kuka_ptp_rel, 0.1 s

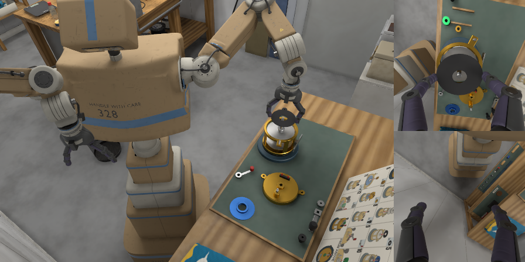R joints 134 13 -95 121 -70 38 114, 265 -101 286, 0 0 -100, 0 100 0, 126, tips 0 -74 146, 0 74 147. L joints 51 142 -68 129 -66 20 -27, 47 567 195, 0 -1 -100, 41 91 -1, 85, tips 0 52 146, 0 -50 147. Torso joints 486. Base. Camera 824 284 999, -68 -5 -74, 2 100 -8

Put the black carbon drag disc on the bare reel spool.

L: PTP_REL {A1 0.73, A2 -1.24, A3 -2.46, A4 0.03, A5 0.97, A6 -2.24, A7 0.08}
L: GRIP(70.2)
